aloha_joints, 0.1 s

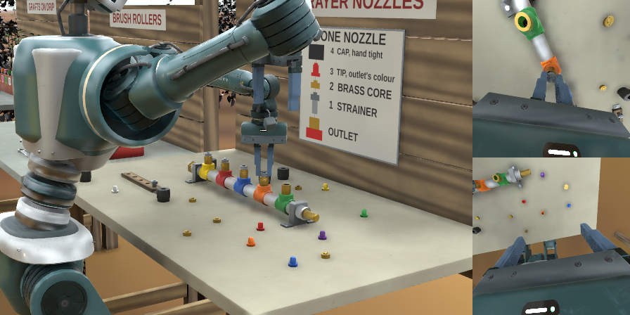R joints 134 55 -106 117 -59 97 -119, 353 -220 316, 0 0 -100, 0 -100 0, 110. L joints 93 17 -101 79 -85 80 -66, 509 46 98, 0 -1 -100, -79 62 -1, 17. Torso joints 388. Base. Camera -441 -1351 499, 52 83 -21, 85 -53 0
[1.622, 0.292, -1.768, 1.387, -1.486, 1.393, -1.156, 0.16, 2.342, 0.954, -1.852, 2.042, -1.022, 1.697, -2.082, 1.00, 0.388, 0.000, 0.000, 0.000]

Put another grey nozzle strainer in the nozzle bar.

[1.623, 0.293, -1.767, 1.388, -1.486, 1.394, -1.164, 0.29, 2.342, 0.954, -1.852, 2.041, -1.022, 1.697, -2.082, 1.00, 0.388, 0.000, 0.000, 0.000]
